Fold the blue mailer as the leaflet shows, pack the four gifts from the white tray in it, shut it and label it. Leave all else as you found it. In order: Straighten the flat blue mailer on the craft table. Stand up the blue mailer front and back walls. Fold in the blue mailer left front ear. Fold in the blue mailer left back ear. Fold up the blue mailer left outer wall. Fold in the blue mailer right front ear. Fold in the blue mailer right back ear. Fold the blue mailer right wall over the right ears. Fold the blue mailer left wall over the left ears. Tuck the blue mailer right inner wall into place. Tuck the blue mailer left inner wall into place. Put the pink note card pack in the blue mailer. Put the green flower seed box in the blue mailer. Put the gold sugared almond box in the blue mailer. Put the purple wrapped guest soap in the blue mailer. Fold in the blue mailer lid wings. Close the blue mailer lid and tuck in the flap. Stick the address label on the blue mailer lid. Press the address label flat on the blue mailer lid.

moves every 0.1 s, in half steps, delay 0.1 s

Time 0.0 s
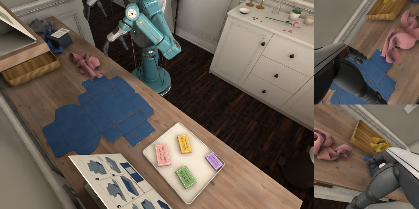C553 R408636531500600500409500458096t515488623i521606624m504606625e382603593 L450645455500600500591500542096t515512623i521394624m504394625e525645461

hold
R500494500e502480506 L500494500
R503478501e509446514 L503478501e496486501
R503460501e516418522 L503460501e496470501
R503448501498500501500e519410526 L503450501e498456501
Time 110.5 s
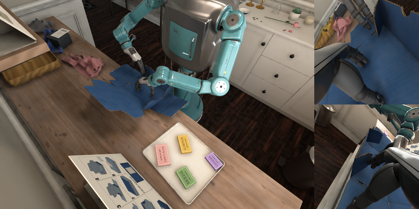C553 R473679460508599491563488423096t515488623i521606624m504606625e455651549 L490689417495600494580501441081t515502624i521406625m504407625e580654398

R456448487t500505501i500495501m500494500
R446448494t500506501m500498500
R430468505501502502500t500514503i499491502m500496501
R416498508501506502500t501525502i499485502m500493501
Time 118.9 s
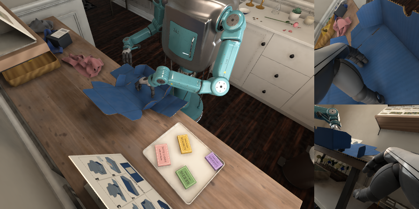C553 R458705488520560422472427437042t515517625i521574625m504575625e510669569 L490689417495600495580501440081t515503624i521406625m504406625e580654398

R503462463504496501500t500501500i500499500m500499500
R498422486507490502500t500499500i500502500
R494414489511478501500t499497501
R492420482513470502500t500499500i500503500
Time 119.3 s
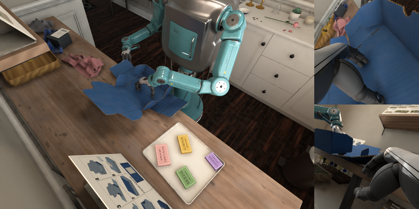C553 R458693483526564427478431431039t515519624i521574625m504574625e504666574 L490689417495600495580501440081t515503624i521406625m504406625e580654398

R492424475514464504500i500502500
R497430470511462507500
R499438465509462510500
R506446458504464513500t500502500i500499500
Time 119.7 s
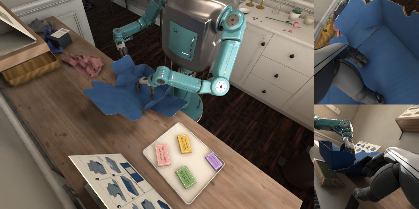C553 R458679478540571442501436423040t515519624i521575625m504574625e484661574 L490689417495600495580501440081t515503624i521406625m504406625e580654398

R511452450498466513500t500508499i500495499m500497499
R517462442492466515500t501516497i500490498m500495499
R523474434488466516500t502525493i500485497m500491498
R529492432490470520500t502521494i499487497m500492498
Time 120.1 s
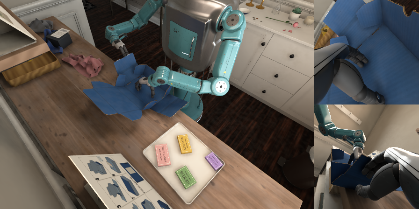C553 R462670467545574450528435429016t516535621i521564623m504568624e472660562 L490689417495600495580501440081t515503624i521406625m504406625e580654398

R536516434491474524500t502519493i499486496m500491498
R543534436493478525500t500507498i500493498
R547542437499486523500t500504499i500494499m500496500
R539532452503494516500t500502500i500495499m500499501
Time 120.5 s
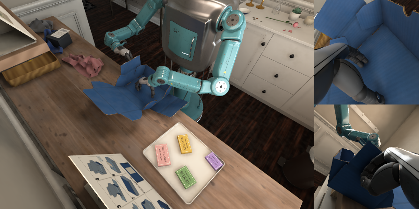C553 R470676453540579454549439438000t517547618i521557622m504558621e470663549 L490689417495600495580501440081t515503624i521406625m504406625e580654398

R522516476502498508500t498483506i500508503m500508504
R494498506501502497500t498481506i501510503m500513505
R466476538500506485500m500514505
R451462556500510479500t500491502i500506501m500512503
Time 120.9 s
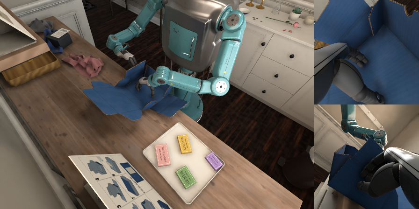C553 R470675454540579454548439437021t515530624i521565625m504567626e470663550 L490689417495600495580501440081t515503624i521406625m504406625e580654398

R454464559501516477500t500495500m500508501e497480556
R461480556505522477500t500496500i500503500m500506500e507484561
R464504560508524481500t500496500i500504500m500505499
R462522567511526482500t500496500i500504500m500500499
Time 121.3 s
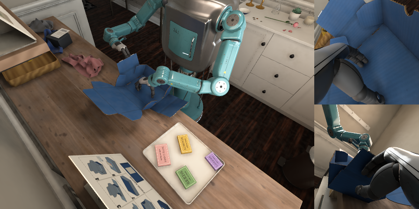C553 R462671466545574450528435430033t515524624i521569625m504576627e471660563 L490689417495600495580501440081t515503624i521406625m504406625e580654398

R453536578512528486500t500495500i500505500m500499499
R460534565512522490500
R479518534
hold
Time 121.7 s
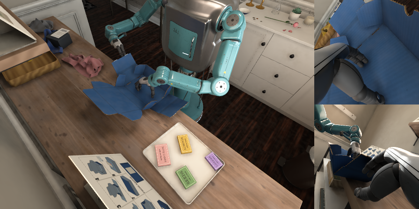C553 R455676479543574448513438422040t515520624i521574625m504575626e476658572 L490689417495600495580501440081t515503624i521406625m504406625e580654398

hold
hold
hold
R482474502509494508500t501503500i500499500m500499500
R468444504520486517500t501508499i500495499m500497499
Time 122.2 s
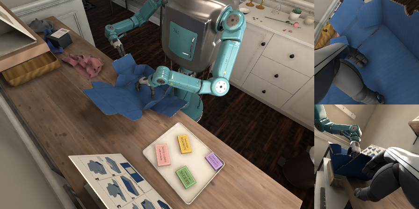C553 R454675479543576451515440421039t515520624i521574625m504575626e474656572 L490689417495600495580501440081t515503624i521406625m504406625e580654398

R469430495524482524500t500501500i500499500m500498500
R484432482522484524500t501507499i500495499m500497499
R492432473522484524500t500500501i500499500m500498500
R495436470523484526500t500503500i500498500
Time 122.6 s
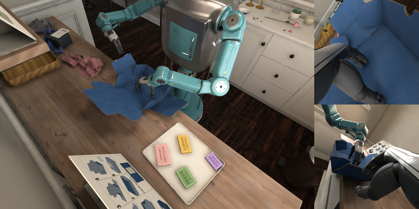C553 R449660477533589470534459416029t516526624i521570625m504571625e458645569 L490689417495600495580501440081t515503624i521406625m504406625e580654398

R501454456521486527500t500511497i500493499m500496499
R510474438519486527500t500501499i500501500m500499500
R517484427517484528500t500496501i500501501
R517488427517484528500i500503501m500500501
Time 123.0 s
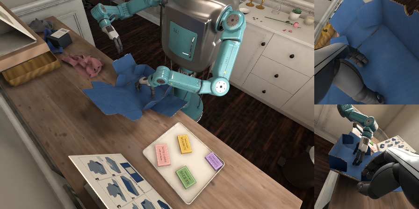C553 R450654467516598487550480416025t515529623i521569625m504569625e447639554 L490689417495600495580501440081t515503624i521406625m504406625e580654398

R515492428518484524500
R510498427520486517500t500498500m500500501
R504516427527488504500m500501500
R498530429531490492500t500499500i500501500
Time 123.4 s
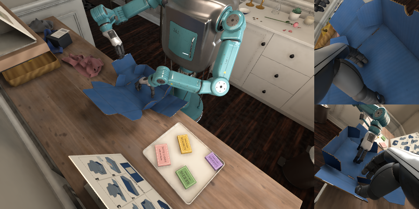C553 R452654453505600504560500420030t515524624i521569625m504570626e443637531 L490689417495600495580501440081t515503624i521406625m504406625e580654398

R495538430531492486500
R495540430531492486500t500499500
R495540432531492486500
R496538436529492486500t500501500i500498500m500498500
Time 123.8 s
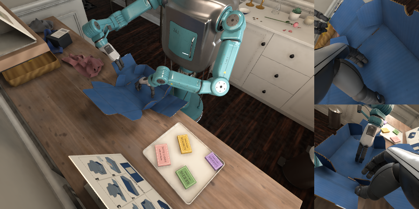C553 R452662439515595528566512426032t515524624i521570625m504570625e447632506 L490689417495600495580501440081t515503624i521406625m504406625e580654398

R497546457522496489500t500504499
R498558480513498494500t500501500i500499500
R498568494507500496500t500503500i500498500
R501568496505500494500t501509498i500493498m500497499
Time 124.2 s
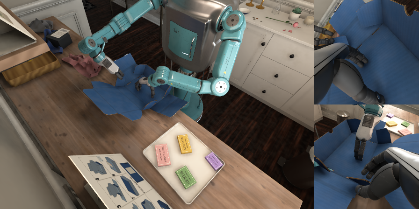C553 R452672434520590540569516429028t515526624i521568625m504568625e453629493 L490689417495600495580501440081t515503624i521406625m504406625e580654398

R507546489503504497500t500502500i500496500m500496500
R514518485503508501500t500503500i500496500m500495500
R517502482503508503500t499500501i500498501m500496500
R517498482503508503500t500502501i500496500m500495500
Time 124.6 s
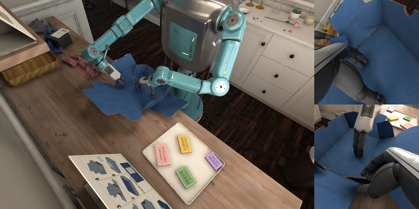C553 R455678432522588541566518427018t515530624i521563625m504563625e455631491 L490689417495600495580501440081t515503624i521406625m504406625e580654398

R512498486t500503500
Rt500502500i500499500m500499500
Rt501510497i500494498m500497499
Rt501516495i499489497m500495498
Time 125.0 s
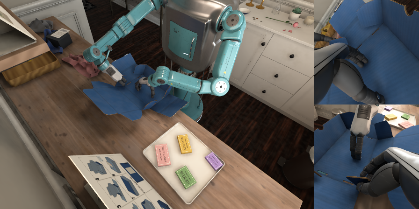C553 R457678430522588541564519425011t516534624i521559625m504560625e456631491 L490689417495600495580501440081t515503624i521406625m504406625e580654398

Rt502523491i499485494m500493497
Rt503524489i499485493m500492496
Rt503521490
Rt503522489i499484493m500493497
hold
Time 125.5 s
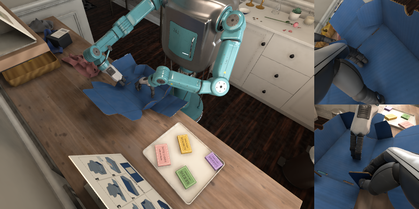C553 R457678430523588541564518425000t516542622i520554624m504556623e456631491 L490689417495600495580501440081t515503624i521406625m504406625e580654398

Rt503522489i499483492m501492497
hold
R500502500
R508504504496504508500
R518506511488508516500
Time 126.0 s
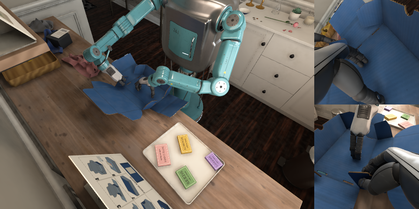C553 R457678430522588541564519425000t517541622i523553624m505555624e455632493 L490689417495600495580501440081t515503624i521406625m504406625e580654398

R526510517483506520500
R529516518481502521500
R529520518483500518500
R527522519484500516500t501524488m500495498e492526555
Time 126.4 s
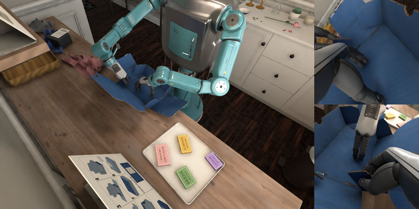C553 R461679433509595528558518421000t518541622i523553624m505553623e452641507 L490689417495600495580501440081t515503624i521406625m504406625e580654398

R519520513490500509500
R508514506497498503500
hold
Ri496482491m500497499
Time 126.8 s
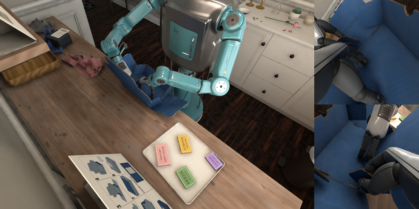C553 R464681435503598522557516419000t518541622i523554624m505553622e451643511 L490689417495600495580501440081t515503624i521406625m504406625e580654398

hold
L505502494
L512460490502502499500
R503506501502500499500 L524418482504504501500
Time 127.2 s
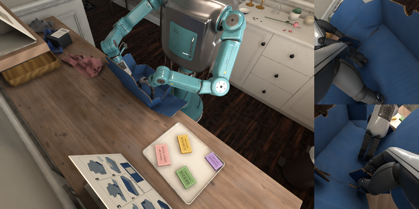C553 R464681435503598522557516420000t518541622i524553624m505553622e451643511 L491686417495600495580501440079t515500624i521406625m504406625e580653397

L547408470509506503500t500501500m500499500
L569422461514508506500t499500500m501500500
L583436457517506507500t499500500
L590452454518500509500t500495500i500505500m500505500
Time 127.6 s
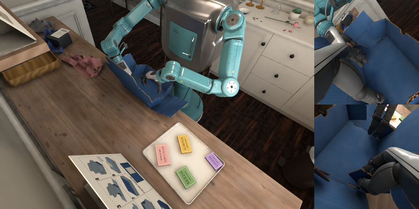C553 R464681435503598522557516419000t518541622i524553624m505553622e451643512 L504669410491600504577509437079t515500624i521406625m504406625e592647390

Ri495481491m500498500 L597476448517490514500t501493501i500506501m500502500
L603496446515480514500t500499500i500502500
L604506446513476515500t500496500i500505500m500505500
R500508500 L597508448515476514500
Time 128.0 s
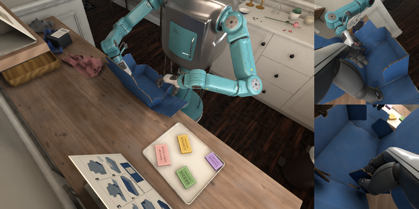C553 R464681435503598522557516419000t518541622i522554624m504553623e451643512 L525666399479597512582524448070t515496625i521411625m504409625e620643391

L585514456519476515500t500496500i500505500m500505500
L573520464526476515500t500496500i500505500m500505500
L567522466528478516500t500496500i500505500m500505500
L565524467528478516500t500492500i500505500m500505500
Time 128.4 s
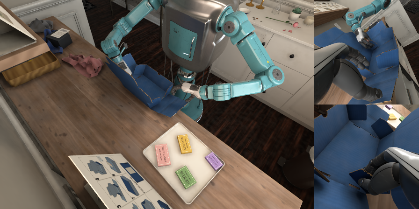C553 R464681435503598522557516419000t518541622i522554624m504553623e451643511 L540669392465591524585541468058t515491625i521418625m504417625e640637400

L567524468528478514500t500496500i500505500m500505500
L566526471528476514500t500496500i500505500m500505500
L561532474526476515500t500496500i500505500m500505500
L551544484522476516500m500505500
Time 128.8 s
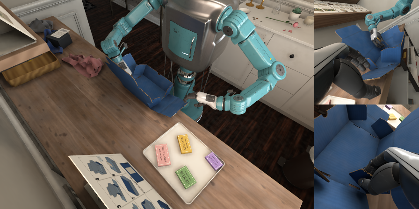C553 R464681435503598522557516419000t518541622i522554624m504553623e451643511 L553673386450580533583555493046t515485625i521424625m504423625e648642413

Rt500524488i497480489 L531566499519474519500t500496500m500503500
L516582510516472522500t500495500i500503500
L509588514514472523500t500499500i501500500e474562577
L496576520510476518500t500499500
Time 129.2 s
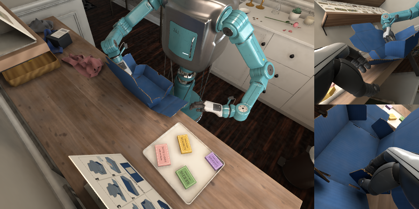C553 R464681435503598522557516419000t517541622i521553624m504553623e451643511 L558688386432566530572567516039t515480625i521427625m504426625e645655429

L462548533505486509500i500499500
L439508534500500500500
L447464519499518492500
L463438501498530488500
